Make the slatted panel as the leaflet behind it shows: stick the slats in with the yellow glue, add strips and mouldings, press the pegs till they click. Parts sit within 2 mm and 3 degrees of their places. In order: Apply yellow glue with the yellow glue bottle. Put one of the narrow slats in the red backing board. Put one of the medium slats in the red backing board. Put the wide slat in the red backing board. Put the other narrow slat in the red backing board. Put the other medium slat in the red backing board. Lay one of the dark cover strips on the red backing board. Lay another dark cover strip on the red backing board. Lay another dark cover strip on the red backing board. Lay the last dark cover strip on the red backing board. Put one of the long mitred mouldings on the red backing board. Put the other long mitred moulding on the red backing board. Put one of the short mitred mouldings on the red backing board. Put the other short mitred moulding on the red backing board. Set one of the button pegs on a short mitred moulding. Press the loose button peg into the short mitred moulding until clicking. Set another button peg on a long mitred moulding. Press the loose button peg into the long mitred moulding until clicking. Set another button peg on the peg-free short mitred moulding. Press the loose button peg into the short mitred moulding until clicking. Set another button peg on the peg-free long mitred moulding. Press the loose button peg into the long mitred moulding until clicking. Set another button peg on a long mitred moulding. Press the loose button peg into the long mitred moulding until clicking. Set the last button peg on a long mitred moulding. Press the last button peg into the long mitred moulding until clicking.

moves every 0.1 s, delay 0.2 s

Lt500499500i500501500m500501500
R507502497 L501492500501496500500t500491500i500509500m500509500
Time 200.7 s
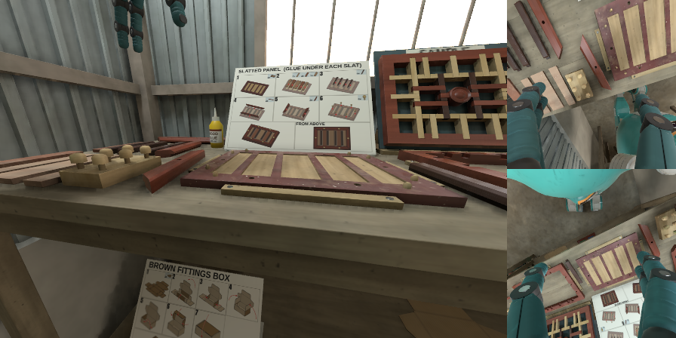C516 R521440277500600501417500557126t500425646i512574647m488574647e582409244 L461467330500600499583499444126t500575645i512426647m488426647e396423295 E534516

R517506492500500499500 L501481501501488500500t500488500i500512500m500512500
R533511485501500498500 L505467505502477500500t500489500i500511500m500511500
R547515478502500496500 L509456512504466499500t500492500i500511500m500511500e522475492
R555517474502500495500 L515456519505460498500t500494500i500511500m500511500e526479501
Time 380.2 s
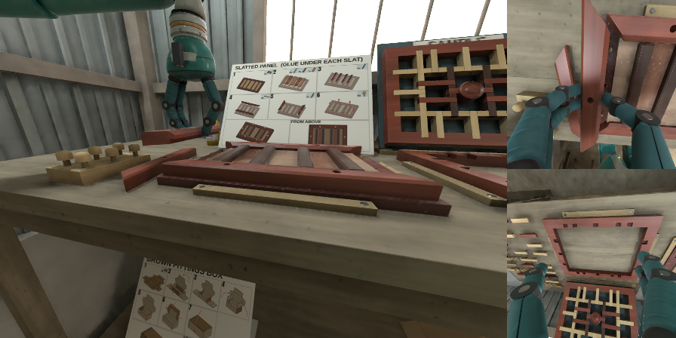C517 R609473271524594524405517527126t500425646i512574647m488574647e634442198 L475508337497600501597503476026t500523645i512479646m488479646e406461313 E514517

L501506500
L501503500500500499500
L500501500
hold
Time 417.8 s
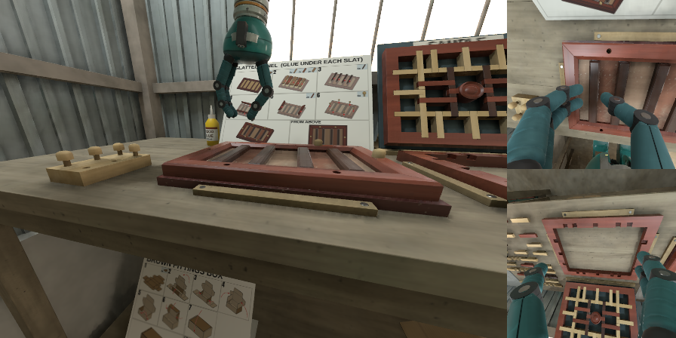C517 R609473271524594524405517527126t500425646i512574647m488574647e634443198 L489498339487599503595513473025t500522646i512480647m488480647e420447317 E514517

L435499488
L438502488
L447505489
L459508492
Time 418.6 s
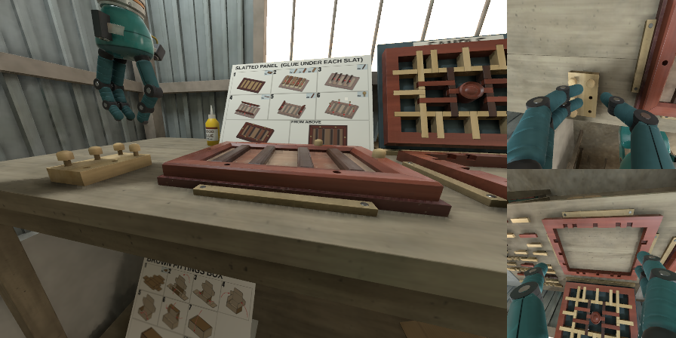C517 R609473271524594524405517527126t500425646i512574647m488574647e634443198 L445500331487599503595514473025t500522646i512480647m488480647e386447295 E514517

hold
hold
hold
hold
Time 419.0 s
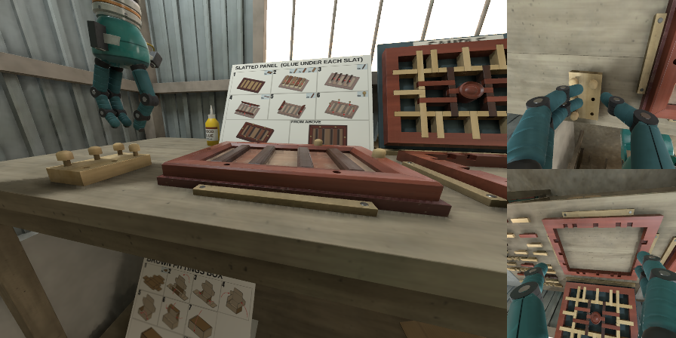C517 R609473271524594524405517527126t500425646i512574647m488574647e634443198 L445503331486599503595514473025t500522646i512480647m488480647e386448294 E514517

L501509501501500500500
L501518502
L501522502
L500520502
L500515501
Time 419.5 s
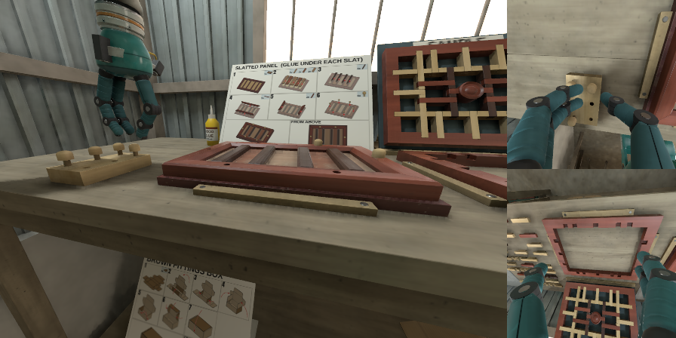C517 R609473271524594524405517527126t500425646i512574647m488574647e634443198 L445509332486599504595514474025t500522646i512480647m488480647e386449295 E514517

L500509500
L500505500
L500503500
hold
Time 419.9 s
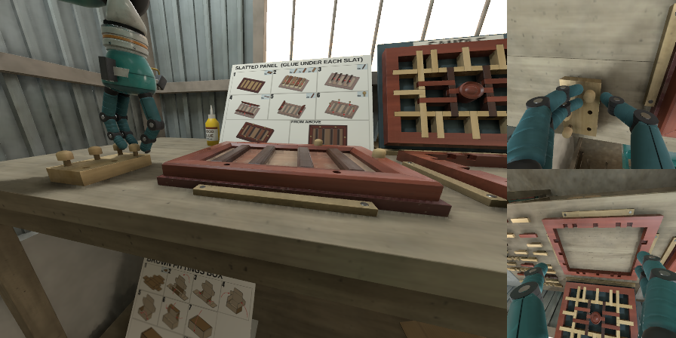C517 R609473271524594524405517527126t500425646i512574647m488574647e634443198 L445513332487599504595514473025t500522646i512480647m488480647e386451296 E514517

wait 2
Lt500494500i500505500m500506500
hold
Lt500494500i500505500m500506500
Lt500494500i500505500m500506500
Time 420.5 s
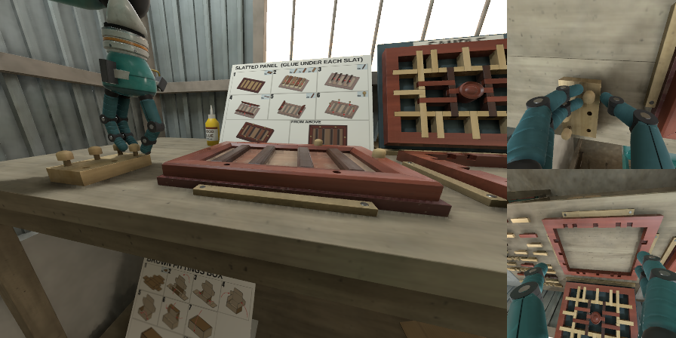C517 R609473271524594524405517527126t500425646i512574647m488574647e634443198 L445514332487599504595514473019t500519646i512482647m488483647e386451296 E514517

Lt500494500i500505500m500506500
Lt500499500i500505500m500501500
Lt500496498i500502499m500504498
Lt500490495i500506497m500509496
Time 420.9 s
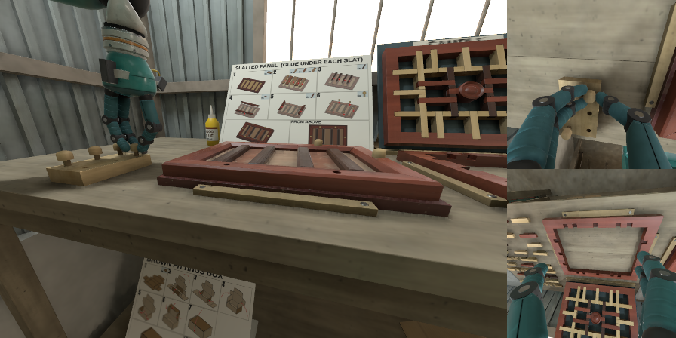C517 R609473271524594524405517527126t500425646i512574647m488574647e634443198 L445513332487599504595514473010t500514647i512487647m488487648e386451296 E514517

Lt500487494i500507496m500510495
Lm500510496
hold
Lm500509497
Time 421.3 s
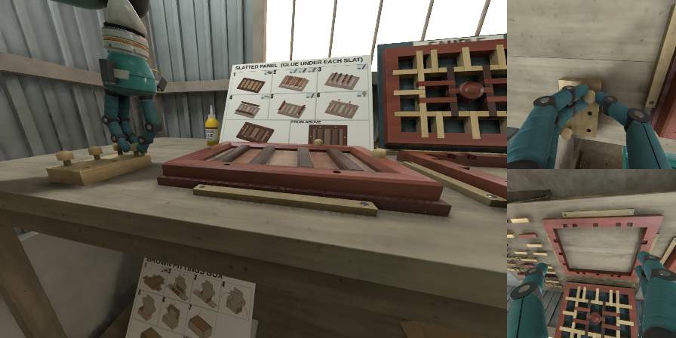C517 R609473271524594524405517527126t500425646i512574647m488574647e634443198 L445514332487599504595514473008t500513645i512488646m488488647e386451296 E514517

hold
hold
L500489500e500493498
L502477500
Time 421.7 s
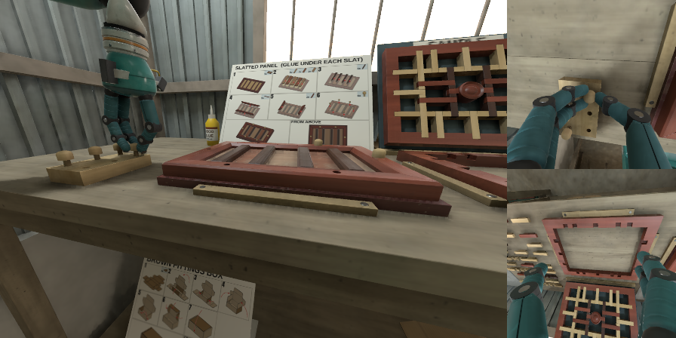C517 R609473271524594524405517527126t500425646i512574647m488574647e634443198 L445514332487599504595514473008t500512645i512488646m488488647e386451296 E514517

L513467501
L526465503
L543474505500499500500
L554489506
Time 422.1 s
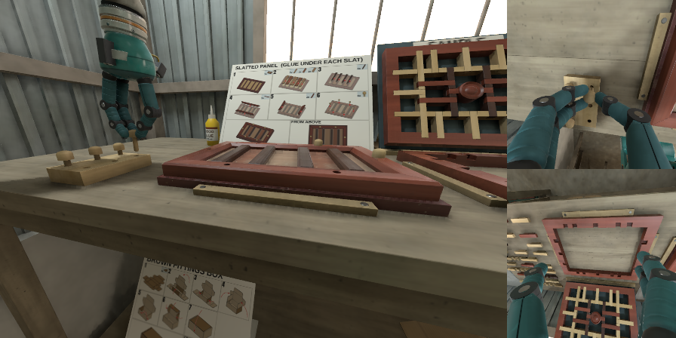C517 R609473271524594524405517527126t500425646i512574647m488574647e634443198 L449503332487599504595514473008t500512645i512488646m488488647e390447299 E514517

L555499506e546499532
L549503505
L537506504
L526509503
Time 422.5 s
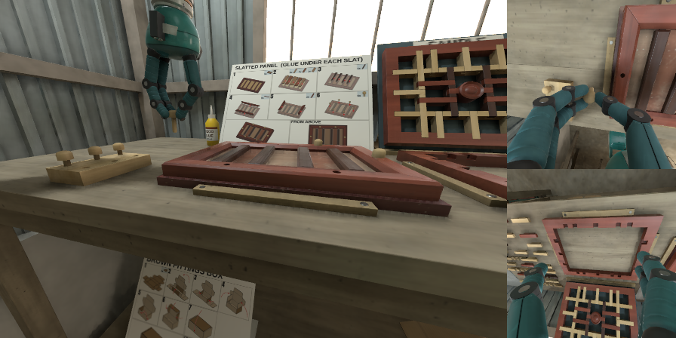C517 R609473271524594524405517527126t500425646i512574647m488574647e634443198 L470499334486599504596514474008t500512645i512488646m488488647e409447312 E514517

L514510502
L506508501
L501505500
L500503500
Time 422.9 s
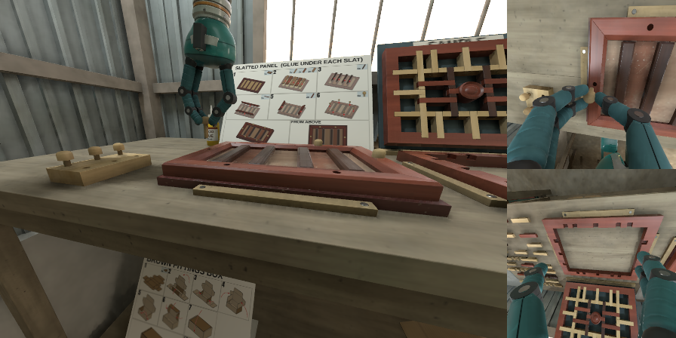C517 R609473271524594524405517527126t500425646i512574647m488574647e634443198 L480502335486599504596514474008t500512645i512488646m488488647e415449315 E514517

L500502500
hold
hold
hold
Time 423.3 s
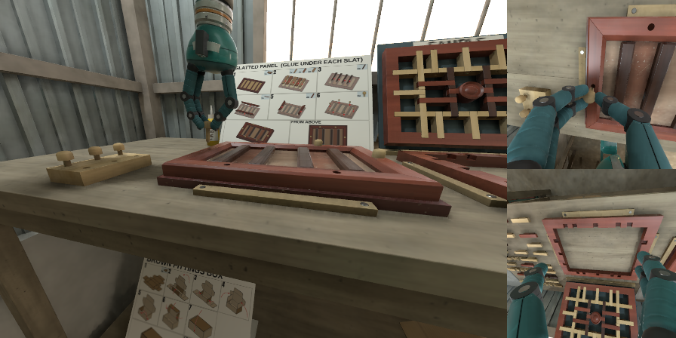C517 R609473271524594524405517527126t500425646i512574647m488574647e634443198 L480503335486599504596514474008t500512645i512488646m488488647e415450316 E514517

L500504501498500498500
L499508501497500497500
L499510501498500498500
L500511500
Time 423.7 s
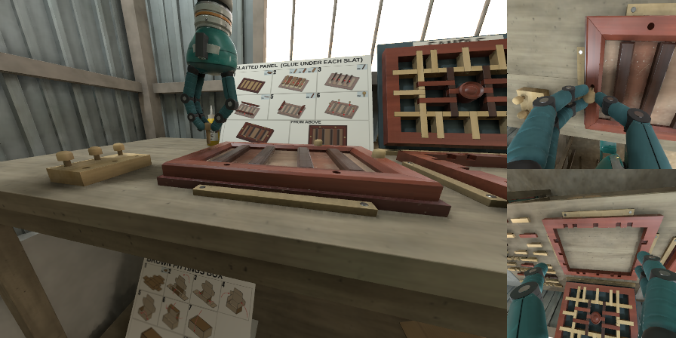C517 R609473271524594524405517527126t500425646i512574647m488574647e634443198 L480505335489599502596511474008t500512645i512488646m488488647e414451315 E514517

L500511500
L500510500
L500508500
L500506500i500508498m500511496
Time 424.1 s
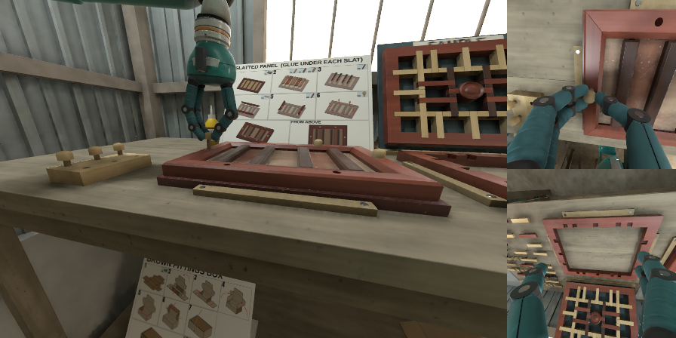C517 R609473271524594524405517527126t500425646i512574647m488574647e634443198 L480509336489599501596511474007t500512645i512488646m488488647e414453316 E514517

Lt500488495i500509497m500512495
Lt500486494i500510496m500513494
Lt500485494i500511496
Lm500513495
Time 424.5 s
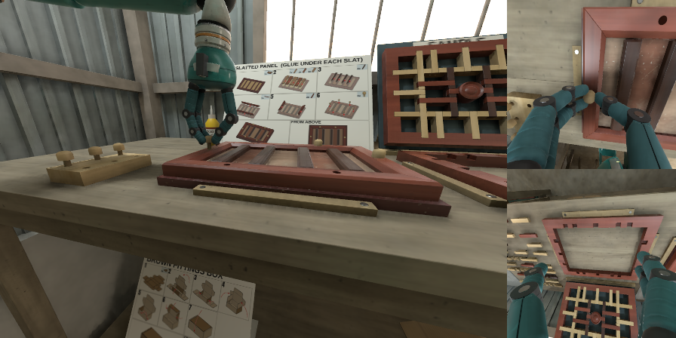C517 R609473271524594524405517527126t500425646i512574647m488574647e634443198 L480510336489599501596511474007t500512645i512488646m488488647e414453316 E514517

Li500510496
hold
Lt500489495i500508497m500510496
Lt500496499i500503499m500503499
Lt500501500i500499500m500499500
Lt500502500i500498500m500498500
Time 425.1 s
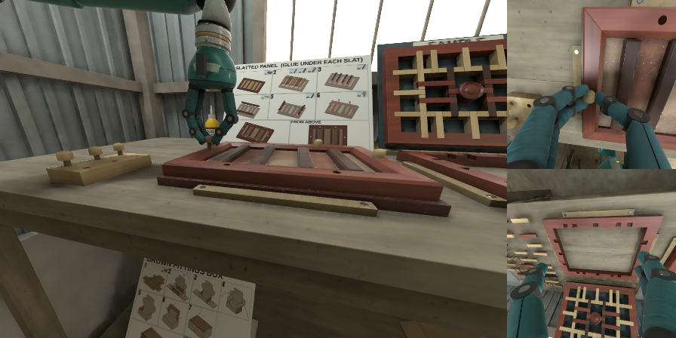C517 R609473271524594524405517527126t500425646i512574647m488574647e634443198 L480510336489599501596511474008t500512645i512488646m488488647e414453316 E514517

Lt500503500i500497500m500497500
Lt500503500i500497500m500497500
hold
Lt500502500i500499500m500498500
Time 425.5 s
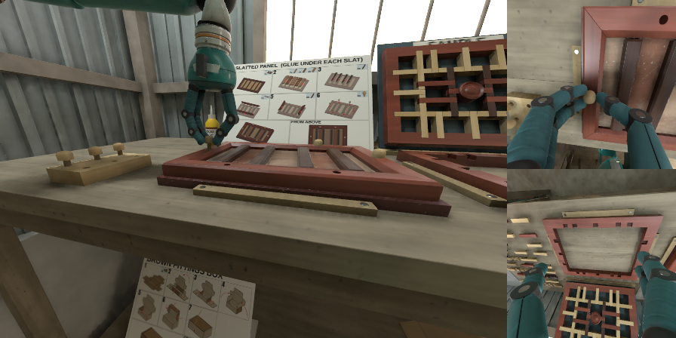C517 R609473271524594524405517527126t500425646i512574647m488574647e634443198 L480511336489599501596511474015t500516646i512484646m488484647e414453316 E514517

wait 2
L500498500i500499500
L498489500
L496481501
L490486503
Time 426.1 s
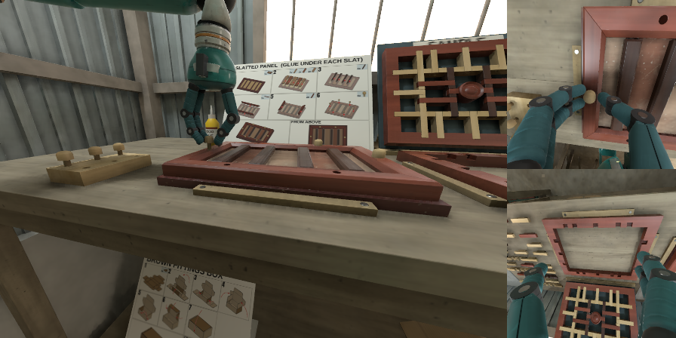C517 R609473271524594524405517527126t500425646i512574647m488574647e634443198 L480509336489599501596511474018t500518646i512483646m488483647e413453315 E514517

L485495504
L489501503
L496503501
L500507500
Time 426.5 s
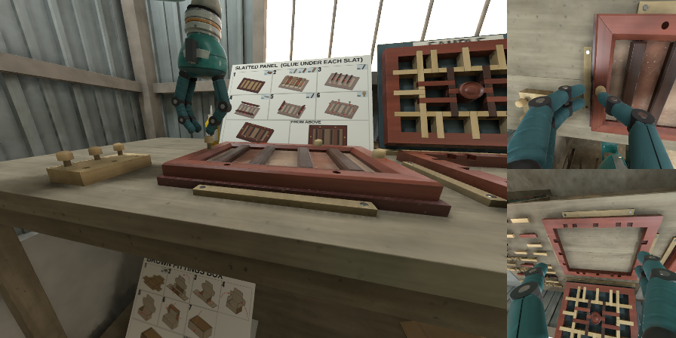C517 R609473271524594524405517527126t500425646i512574647m488574647e634443198 L476505337489599501596511474018t500518646i512483646m488483647e410451314 E514517

L500511500t500501500
L499514500e500501500
L499516500t500504502e501503501
L499516500t500507503e500505501
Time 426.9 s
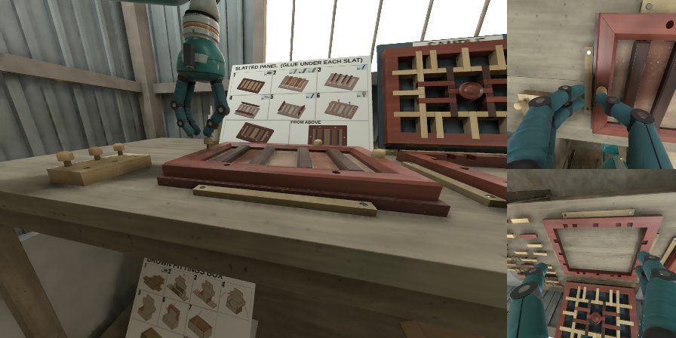C517 R609473271524594524405517527126t500425646i512574647m488574647e634443198 L476507337490599502596510474013t500513643i512483646m488483647e410451314 E514517

L499514500t500509504
Lt500510504
Lt500511505
Lt500512505
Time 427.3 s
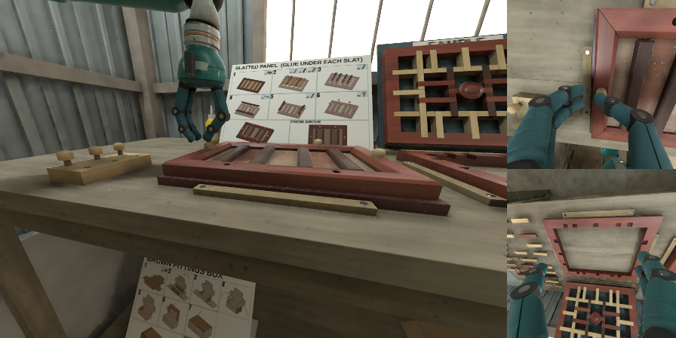C517 R609473271524594524405517527126t500425646i512574647m488574647e634443199 L476510337490600502596510474013t500512643i512483646m488483647e409452314 E514517

Lt500513505
Lt500514506
Lt500515506
L499508500t500519506i500497501m500497500
L497497499t500521505i500497500
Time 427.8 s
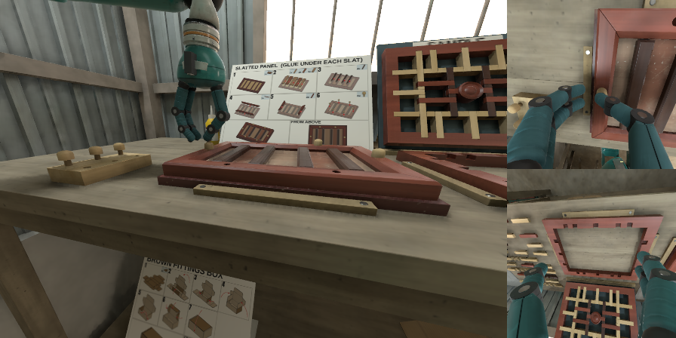C517 R609473271524594524405517527126t500425646i512574647m488574647e634443199 L476509337491600502596510474014t500514644i512483646m488483647e409452314 E514517

L491485496499498501500t500521505
L474476486500492501500t500516503
L455473477501485501500t500495498
L443480471500481501500t500488497
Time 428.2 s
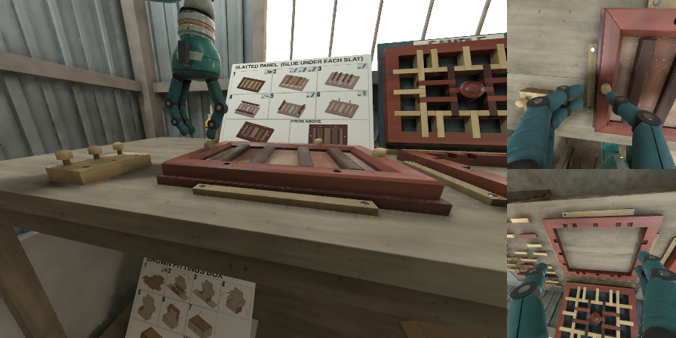C517 R609473271524594524405517527126t500425646i512574647m488574647e633443198 L470503334489599501597510479037t500534649i512480646m488480647e405449310 E514517

L440488469500479502500t500488497
L441494470500479502500
L444498471500480502500
L454504476500485502500
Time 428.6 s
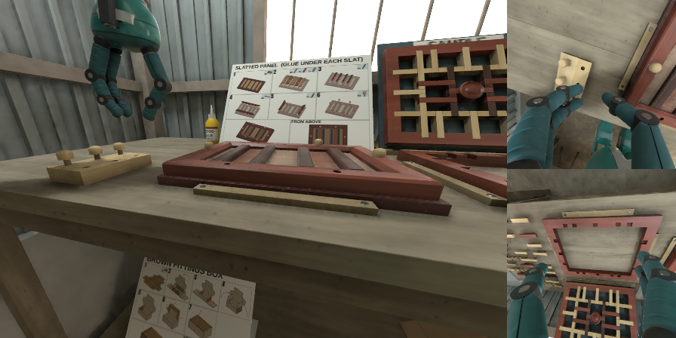C517 R609473271524594524405517527126t500425646i512574647m488574647e634443198 L445497322488599499599512508025t500522646i512480646m488480647e384445292 E514517

L466509483499490501500
L481511491499494501500
L492511496
L499508499
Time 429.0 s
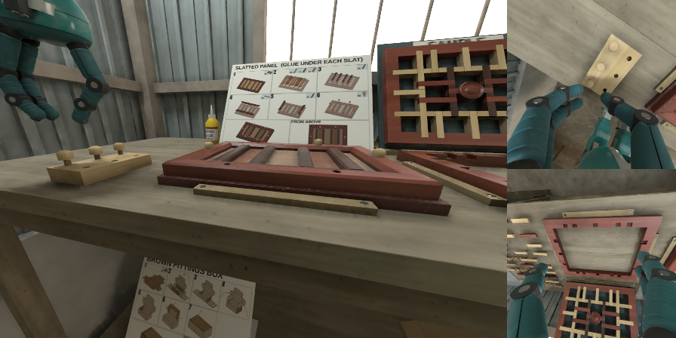C517 R609473271524594524405517527126t500425646i512574647m488574647e634443198 L430500314487599496596514525025t500522646i512480646m488480647e375445276 E514517

L500505500500500500500
hold
hold
hold
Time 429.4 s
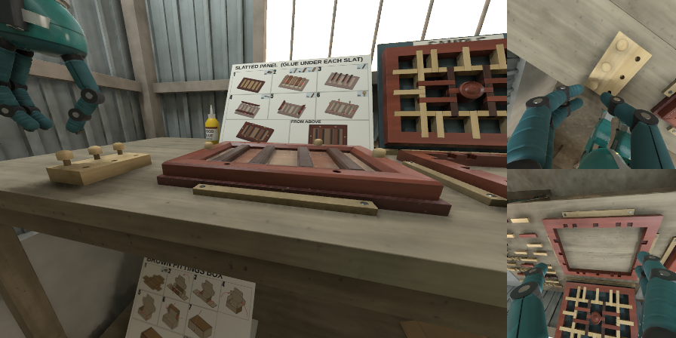C517 R609473271524594524405517527126t500425646i512574647m488574647e634443198 L430502314487599496596514525025t500522646i512480646m488480647e374445276 E514517

L500509502
L500518503
L499522502
L499520501
L500515501
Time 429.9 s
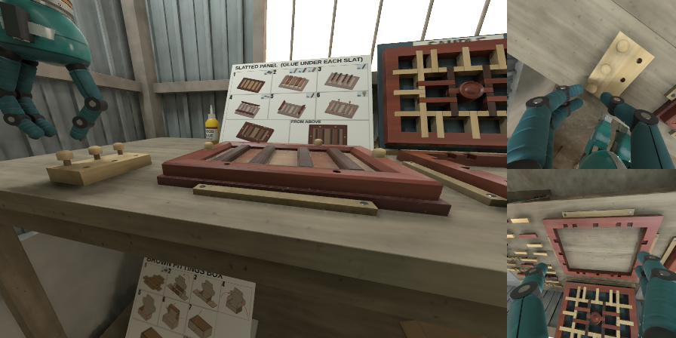C517 R609473271524594524405517527126t500425646i512574647m488574647e634443198 L430507315487599496596514525025t500522646i512480646m488480647e374445276 E514517

L500509500
L500505500
L500503500
hold
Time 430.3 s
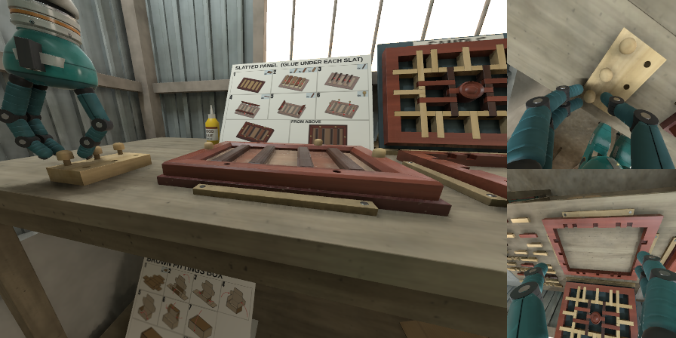C517 R609473271524594524405517527126t500425646i512574647m488574647e634443198 L430513315487599496596514525025t500522646i512480646m488480647e374446277 E514517

hold
hold
Lt500494500i500505500m500506500
hold
Lt500494500m500506500
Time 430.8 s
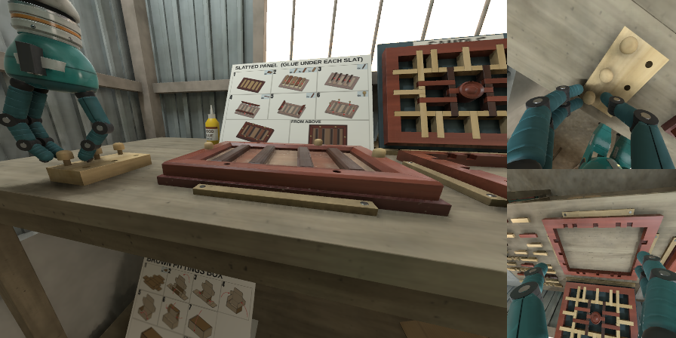C517 R609473271524594524405517527126t500425646i512574647m488574647e634443198 L430514315487599496596514525022t500520646i512481646m488481647e374446277 E514517

Lt500494500i500505500m500506500
Lt500494499i500505500m500506499
Lt500500499i500505500m500501499
Li500502500
